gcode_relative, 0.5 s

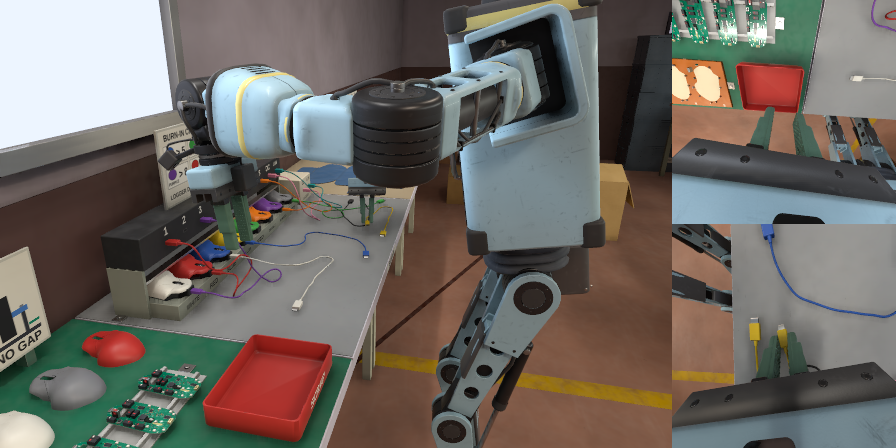R 332 -248 41, -9 39 -91, 98 21 -1, 12. L 406 443 248, -14 2 -99, -17 -99 0, 28. Base. Camera 83 1078 526, 24 -91 -35, -97 -25 -1

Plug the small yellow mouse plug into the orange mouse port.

T1 G91 G1 X78.1 Y24.4 Z48.7 A0.3 B0.1 C-40.5 S0.3
